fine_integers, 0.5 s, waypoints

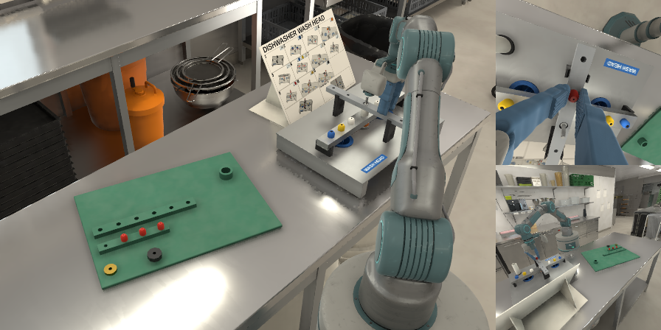R 595 -377 168, -5 12 -99, -32 94 13, 16. Base. Camera -420 552 1041, 70 -32 -64, -42 -91 1
59478,-37659,16762,5168,-30627,-1954,1581,0,0,0

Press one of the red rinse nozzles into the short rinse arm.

59474,-37602,16995,5215,-30630,-1980,0,-31,103,-1
